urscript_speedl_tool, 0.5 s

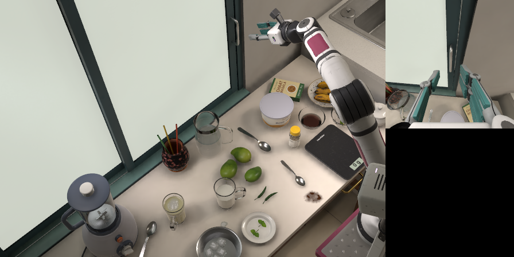R 104 1237 1330, -61 51 60, 70 -1 72, 44. Camera 2485, -8 80 60, 99 10 0

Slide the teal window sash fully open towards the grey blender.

speedl(in_tool([0.002, 0.011, 0.021, -0.05, 0.03, 0.04]), a=5)
rq_move(161)
